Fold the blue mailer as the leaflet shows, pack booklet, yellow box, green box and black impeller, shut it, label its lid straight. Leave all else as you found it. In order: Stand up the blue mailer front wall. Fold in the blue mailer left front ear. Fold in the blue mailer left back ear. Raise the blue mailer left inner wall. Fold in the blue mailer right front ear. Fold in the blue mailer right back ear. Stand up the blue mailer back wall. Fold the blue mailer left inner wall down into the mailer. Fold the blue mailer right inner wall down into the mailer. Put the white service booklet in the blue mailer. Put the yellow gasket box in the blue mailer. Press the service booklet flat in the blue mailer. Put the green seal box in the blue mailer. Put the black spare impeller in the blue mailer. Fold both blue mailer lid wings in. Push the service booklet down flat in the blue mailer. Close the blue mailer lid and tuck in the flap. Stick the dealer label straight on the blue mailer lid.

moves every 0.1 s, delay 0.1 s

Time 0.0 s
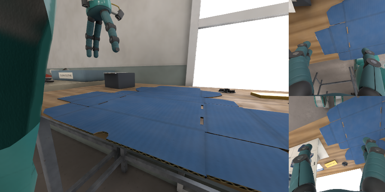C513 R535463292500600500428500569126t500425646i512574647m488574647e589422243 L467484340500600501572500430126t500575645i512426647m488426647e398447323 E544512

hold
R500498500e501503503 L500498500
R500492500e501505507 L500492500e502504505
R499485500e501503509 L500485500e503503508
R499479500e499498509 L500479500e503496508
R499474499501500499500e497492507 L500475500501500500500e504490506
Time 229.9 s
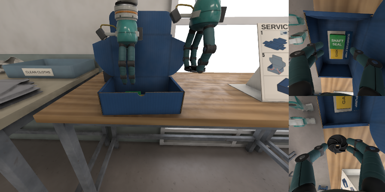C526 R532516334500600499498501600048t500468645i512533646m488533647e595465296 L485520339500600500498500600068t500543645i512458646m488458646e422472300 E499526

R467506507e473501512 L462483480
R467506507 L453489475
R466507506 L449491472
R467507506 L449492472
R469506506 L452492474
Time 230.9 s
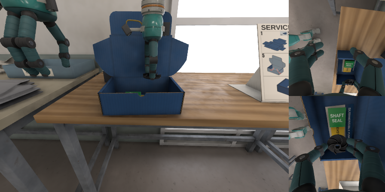C526 R504522339500600500497500600048t500468645i512533646m488533647e570468304 L445511317500600500497500600068t500543645i512458646m488458646e383466279 E499526

L500500500
hold
R500501500
R500506501
R501513502
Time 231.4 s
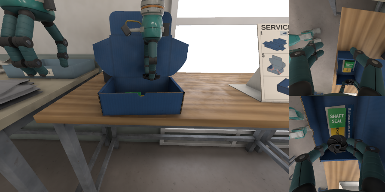C526 R504524339500600500497500600048t500468645i512533646m488533647e570469304 L445511317500600500497500600068t500543645i512458646m488458646e383466279 E499526

R501524502
R500532502
R500533501
R500527500t500505499i500497500m500494499e499510499
R500520500t500502500i500499500m500498500
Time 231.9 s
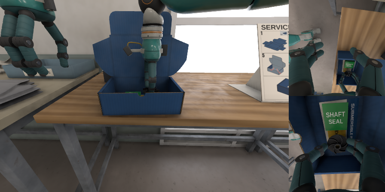C526 R504538340500600500497500600048t500468645i512533647m488533647e569476303 L445511317500600500497500600068t500543645i512458646m488458646e383466279 E499526

R501514500t500499500i500501500m500501500
R501509500t500498500i500502500m500502500
R500504500t500497500i500504500m500504500
R499501500500501500500t500496500i500505500m500505500
Rt500491500i500508500m500508500
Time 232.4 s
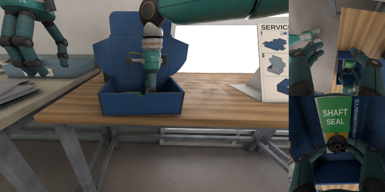C526 R504543340500600500498500600055t500464645i512536647m488537647e569478303 L445511317500600500497500600068t500543645i512458646m488458646e383466279 E499526

R500499500500500500500m500506500
R500499500500499500500
R500499500
hold
hold
R500496500t500502500i500498500m500499500 L500498503501507499500t500497500i500502500m500502500
